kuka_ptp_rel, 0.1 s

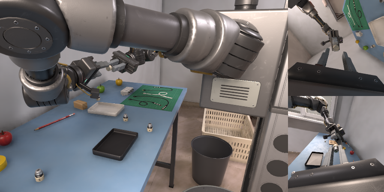R joints 84 25 -100 110 7 5 -125, 479 117 217, 0 100 -4, 91 1 42, 18. L joints -66 127 29 111 40 40 134, 483 177 220, 1 -100 -3, 70 3 -72, 42. Torso joints 593. Base. Camera 58 728 370, 40 -85 -35, -91 -42 0

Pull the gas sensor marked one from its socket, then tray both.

R: PTP_REL {A1 -0.29, A2 -0.07, A3 0.04, A4 -0.17, A5 0.27, A6 0.16, A7 -0.07}
R: GRIP(0.0)
L: PTP_REL {A1 -0.16, A2 0.49, A3 -0.76, A4 -0.28, A5 1.45, A6 0.06, A7 0.28}
